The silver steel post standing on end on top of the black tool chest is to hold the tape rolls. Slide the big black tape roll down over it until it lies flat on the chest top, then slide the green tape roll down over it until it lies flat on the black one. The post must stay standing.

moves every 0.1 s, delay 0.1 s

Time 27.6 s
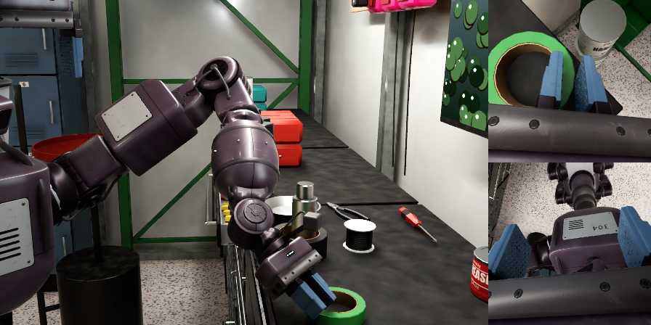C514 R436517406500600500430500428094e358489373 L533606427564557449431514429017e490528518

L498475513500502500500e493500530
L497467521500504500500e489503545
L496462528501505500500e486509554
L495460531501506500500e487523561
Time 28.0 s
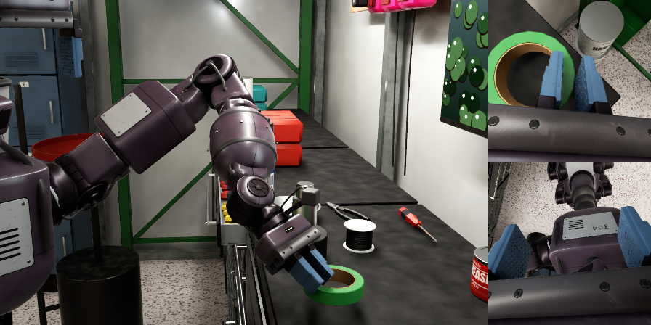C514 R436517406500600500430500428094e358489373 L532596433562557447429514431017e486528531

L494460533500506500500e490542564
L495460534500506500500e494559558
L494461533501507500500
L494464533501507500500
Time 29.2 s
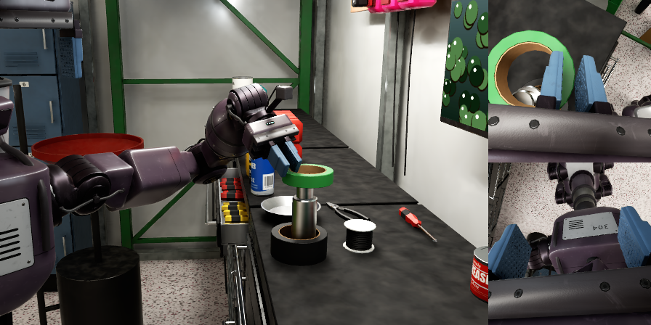C514 R435517406500600500430500428094e358490373 L522563481545558433412515454017e473588575

L498501515
L499501507
L500500502501500500500
hold
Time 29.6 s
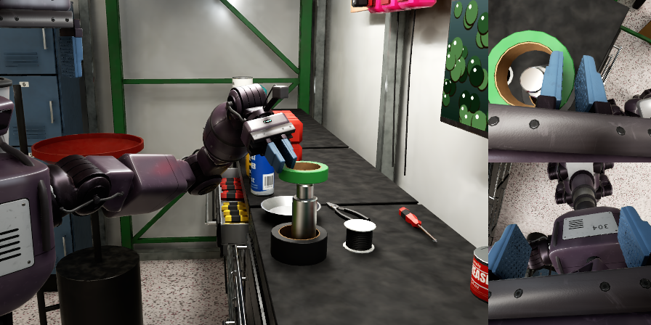C514 R435517406500600500430500428094e358489373 L521564488544558431411515456017e470594576

hold
L500503501
L500508501501500500500
L501515500501500501500
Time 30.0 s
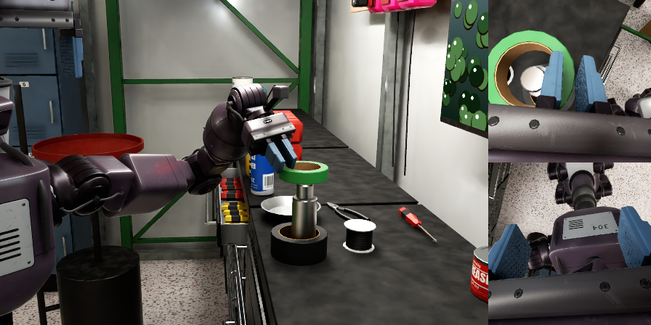C514 R435517406500600500430500428094e358489373 L521565488543559432411515457017e470594576

L502520500502499501500
L501520501
L500517501501500500500
L499515500
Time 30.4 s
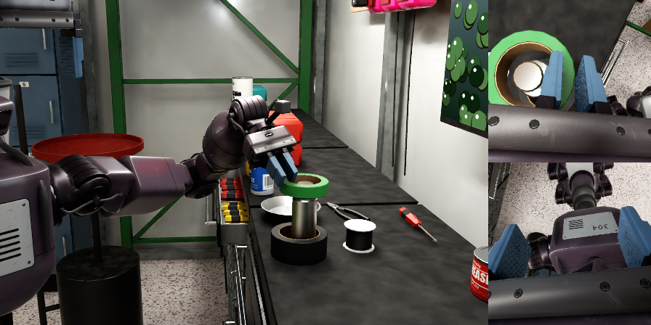C514 R436517406500600500430500428094e358489373 L522572488543561433411515456017e468598577

L498513499
L498513499
L498516500
L499520500
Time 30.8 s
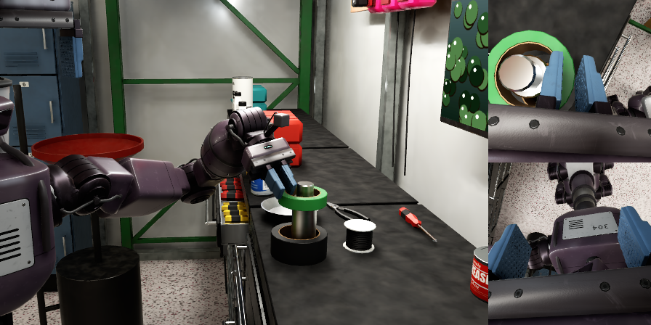C514 R436517406500600500430500428094e358489373 L522579488543561434411515457017e465601578

L500522500
L500522500500500500497
L499521501
L499519501
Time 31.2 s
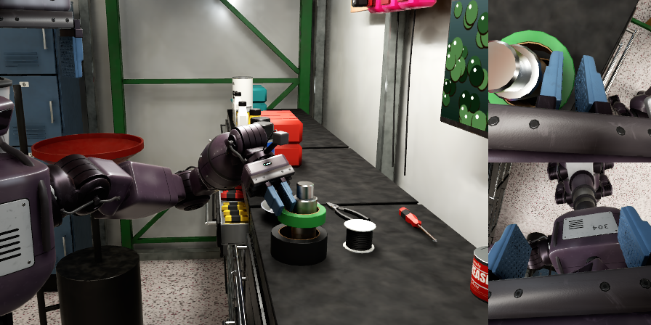C514 R436517406500600500430500428094e358489373 L522588488543561433411515456017e462607579

L499515500
L500509500
L500505500
hold
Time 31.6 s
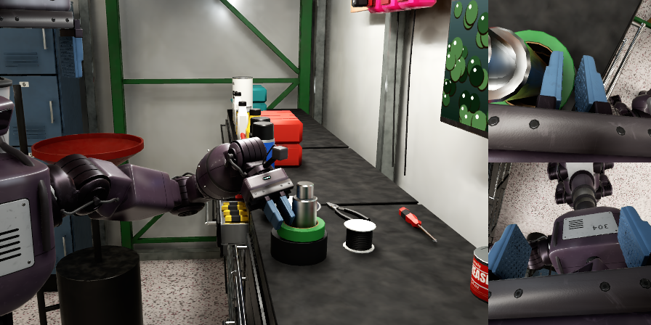C514 R436517406500600500430500428094e358489373 L521594488543561433411515457017e459611579

hold
L500501500
hold
L500501500500500500503
hold
L500500500
hold
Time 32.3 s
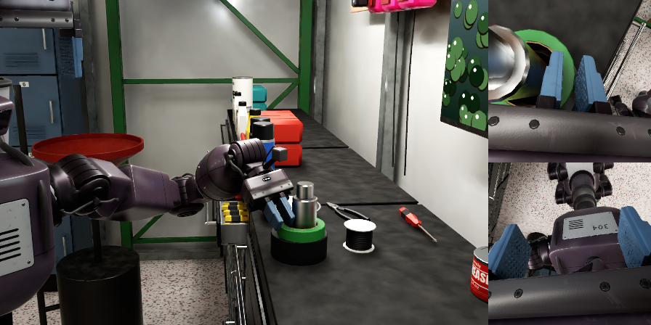C514 R435517406500600500430500428094e358489373 L521595488543561433411515456018e459611579

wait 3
L499498500
L499496501
L496492502
L493488503e499492503
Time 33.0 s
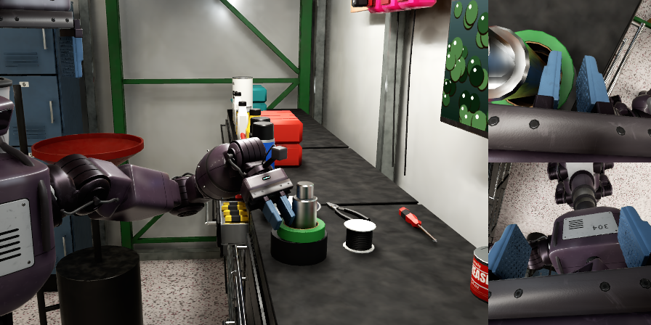C514 R436517406500600500430500428094e358489373 L521594488543561433411515456020e459611579

L486482506
L480476509500500500540
L475472512500500501540
L472470513500501501540
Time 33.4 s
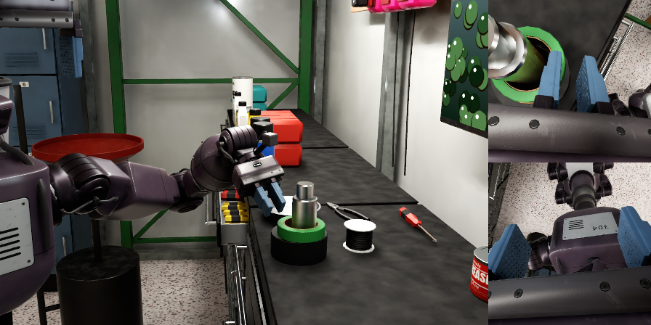C514 R435517406500600500430500428094e358489373 L515586491543561434411515456020e457608581

L473473513500500500540
L477477511500500500540
L484484507500500500540
L491490504500501500530
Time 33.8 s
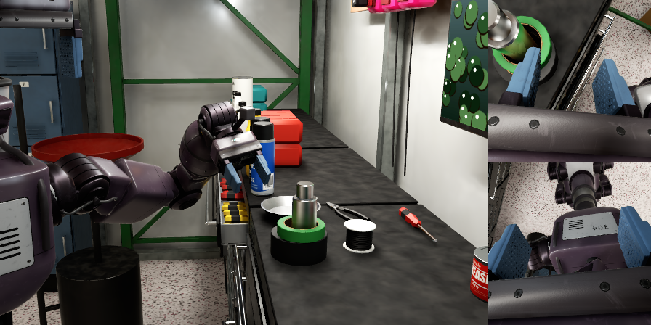C514 R435517406500600500430500428094e358489373 L504575497543561434411515456064e456606582

L496495502
hold
hold
hold
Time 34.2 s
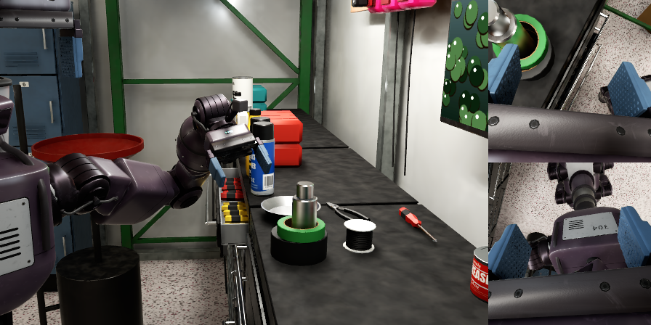C514 R435517406500600500430500428094e358489373 L501572498543561433411515457094e456606582

hold
hold
hold
hold
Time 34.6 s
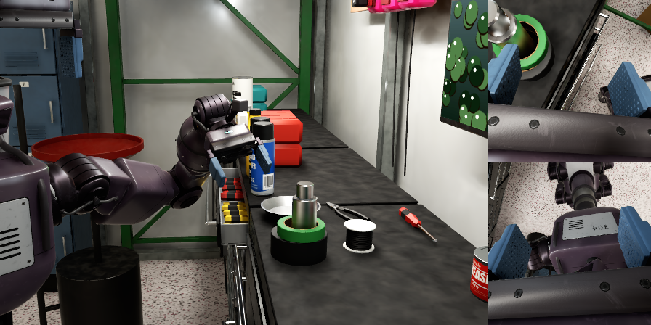C514 R435517406500600500430500428094e358489373 L501572498543561433411515457094e456606582

hold
hold
hold
hold
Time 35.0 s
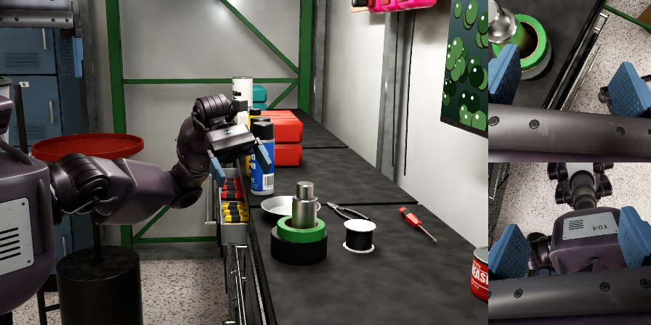C514 R435517406500600500430500428094e358489373 L501572498543561433411515457094e456606582

done
